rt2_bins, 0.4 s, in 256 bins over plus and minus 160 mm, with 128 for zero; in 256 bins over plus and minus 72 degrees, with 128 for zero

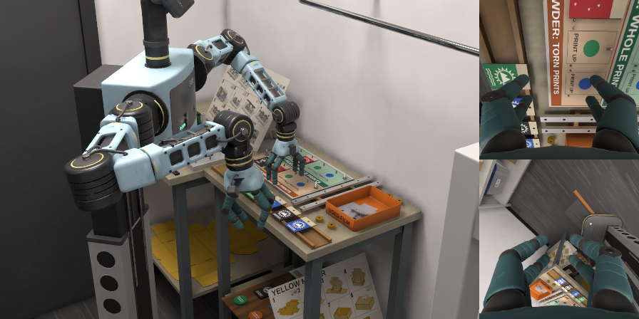R 364 -298 288, 17 0 -98, -98 0 -17, 30, tips 19 -23 131, 19 23 131, -19 23 131, -19 -23 131. L 321 383 50, 0 1 -100, 71 70 1, 88, tips 19 53 131, 19 -52 131, -19 -52 131, -19 52 131. Base. Camera 636 -1456 1018, -22 87 -44, 97 24 -2

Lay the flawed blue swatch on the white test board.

0 128 128 128 128 128 128 186 128 128 128 128 128 128 128 128 128 128 128 128 117 61 124 128 128 128 52 128 128 128 128 128 128 128 128 128 128 128 128 128 128 128
